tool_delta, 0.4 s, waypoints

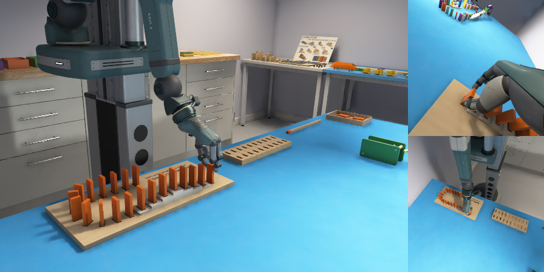R 24 369 870, 13 99 10, 69 -2 -72, 15, tips 15 26 124, 15 67 126, 7 44 68. Base. Camera 433, 1 31 95, 100 -2 0

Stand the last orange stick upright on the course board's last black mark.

R500500497500500500503t500498500i500502500m500501503 B500500500
